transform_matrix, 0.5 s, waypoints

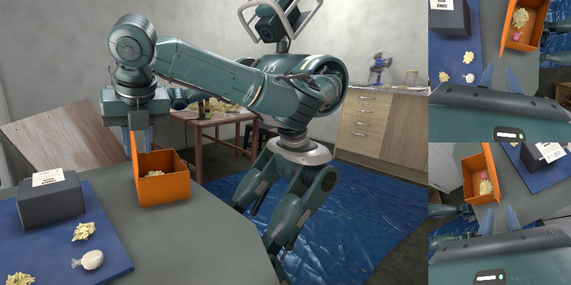R 576 -102 180, 3 67 -74, 100 -5 -1, 26. L 588 281 198, -1 -42 -91, -100 3 -1, 26. Base. Camera 639 764 358, -39 -87 -31, -91 41 1
right matrix: 0.044 0.999 0.028 0.576 0.743 -0.052 0.667 -0.102 0.668 -0.009 -0.744 0.180; gripper: 0.026
left matrix: -0.035 -0.999 -0.008 0.588 -0.909 0.035 -0.415 0.281 0.415 -0.007 -0.910 0.198; gripper: 0.026
base: 0.000 0.000 0.000

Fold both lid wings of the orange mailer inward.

right matrix: 0.031 0.999 0.029 0.576 0.859 -0.041 0.510 -0.060 0.511 0.009 -0.860 0.152
left matrix: -0.040 -0.999 -0.006 0.587 -0.971 0.041 -0.234 0.233 0.234 -0.003 -0.972 0.169
